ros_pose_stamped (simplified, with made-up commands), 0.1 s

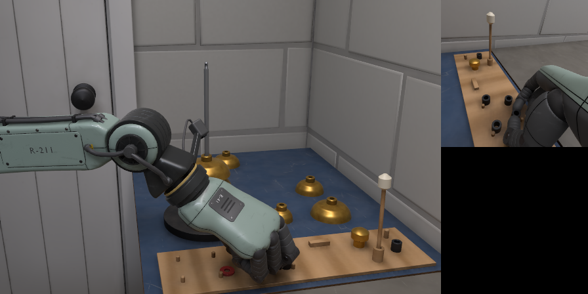R 634 -181 15, 33 27 -91, 64 -77 0, 2, tips 22 40 128, 25 69 130, 8 52 82, -13 49 73. Base. Camera 410 -749 400, 26 91 -32, 96 -27 0
pose: {position: {x: 0.6338, y: -0.1807, z: 0.0147}, orientation: {x: -0.917, y: -0.335, z: -0.204, w: 0.074}}
gripper: {position: 0.0019}
thumb: {thumb_x: 0.0221, thumb_y: 0.0397, thumb_z: 0.1277}
index: {index_x: 0.0246, index_y: 0.0692, index_z: 0.1301}
middle: {middle_x: 0.0083, middle_y: 0.0523, middle_z: 0.0817}
ring: {ring_x: -0.0132, ring_y: 0.0488, ring_z: 0.0734}
base: {forward: 0.0000, left: 0.0000, turn_left: 0.000}

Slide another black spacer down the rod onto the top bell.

pose: {position: {x: 0.6331, y: -0.1795, z: 0.0356}, orientation: {x: -0.917, y: -0.335, z: -0.204, w: 0.074}}
gripper: {position: 0.0005}
thumb: {thumb_x: 0.0234, thumb_y: 0.0474, thumb_z: 0.1245}
index: {index_x: 0.0258, index_y: 0.0620, index_z: 0.1266}
middle: {middle_x: 0.0083, middle_y: 0.0523, middle_z: 0.0777}
ring: {ring_x: -0.0132, ring_y: 0.0498, ring_z: 0.0704}
